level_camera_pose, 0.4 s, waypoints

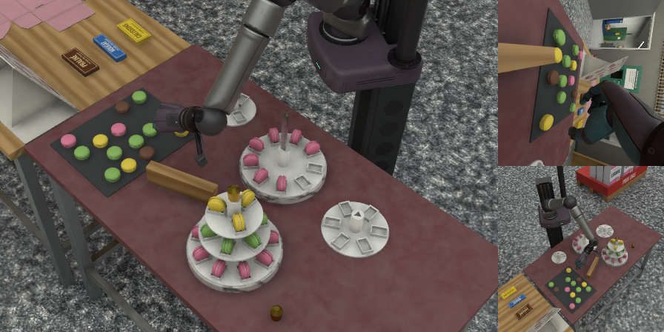R -198 1318 1300, 0 68 74, -100 1 -1, 32, tips 15 14 124, 15 79 125, 7 44 74, -10 40 66, -22 39 59. Base. Camera 1439, 0 75 66, 100 -1 0
R450829575500568574400501499032t500500500i500500500m500500500r500500500l500500500 B500500500

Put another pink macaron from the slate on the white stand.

R409831579468566568409500458032l501500500
